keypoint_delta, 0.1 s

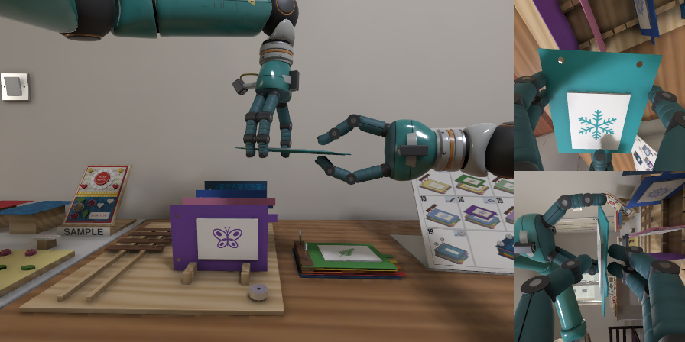R 116 -2 419, -92 0 39, 0 100 1, 18, tips 0 -17 146, 12 18 146, -12 17 147. L 29 -5 456, -3 100 -1, 46 3 89, 109, tips 0 63 146, 12 -62 147, -12 -63 147. Base. Head 36 4. Camera 213, 0 8 100, 100 0 0

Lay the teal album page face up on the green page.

R500500500500491500500508500t500495500i500503500m500505500 L500500500493499487507500513t500468501i500524502m500523502 B500500500
